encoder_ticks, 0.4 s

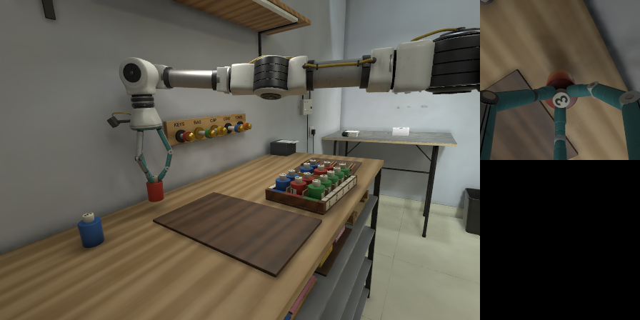R joints 95 58 -75 24 -104 96 -86, 596 -691 101, 0 0 -100, -62 -79 0, 16, tips 0 -13 199, 13 8 199, -13 8 199. Torso joints 276. Base. Camera 691 25 303, -47 -85 -23, -87 49 -5
3134,2708,1195,2324,865,3135,1065,16,0,-13,199,13,8,199,-13,8,199,276,0,0,2048

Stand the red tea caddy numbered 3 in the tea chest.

3182,2764,1191,2435,859,3199,1113,2,0,0,195,-3,-2,193,4,-3,192,276,0,0,2048
